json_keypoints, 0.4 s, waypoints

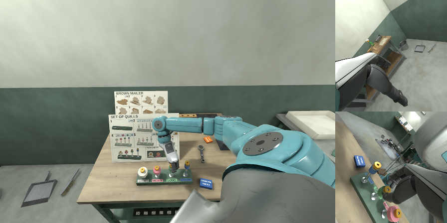R 312 -324 957, 0 0 -100, -91 41 0, 24, tips 15 27 124, 23 66 125, 7 66 126. L 330 461 1231, 1 0 -100, -87 -50 -1, 96, tips 15 12 123, 21 -106 124, 4 -106 125. Base. Head -46 36. Camera 86 -63 1542, 56 -58 -59, -72 -70 0
{"right": {"points": [311.9, -324.6, 1077.5, 331.7, -333.6, 957.4, 291.6, -315.4, 957.5], "thumb": [14.7, 27.0, 124.3], "index": [23.5, 66.0, 125.3], "middle": [6.6, 66.0, 125.8]}, "left": {"points": [328.5, 460.9, 1350.8, 279.4, 432.4, 1230.2, 380.0, 490.0, 1231.3], "thumb": [15.2, 12.0, 123.1], "index": [21.2, -105.7, 124.2], "middle": [4.1, -106.2, 125.3]}, "base": [0.0, 0.0, 0.000], "head": [-0.799, 0.635]}

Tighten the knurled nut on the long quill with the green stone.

{"right": {"points": [312.6, -325.1, 1077.5, 327.1, -332.1, 957.5, 297.6, -317.9, 957.5], "thumb": [14.8, 33.0, 124.3], "index": [23.5, 60.0, 125.4], "middle": [6.6, 60.0, 124.8]}, "left": {"points": [328.2, 461.1, 1350.8, 279.1, 432.6, 1230.2, 379.8, 490.2, 1231.4]}, "base": [-0.1, -0.2, 0.000], "head": [-0.796, 0.635]}
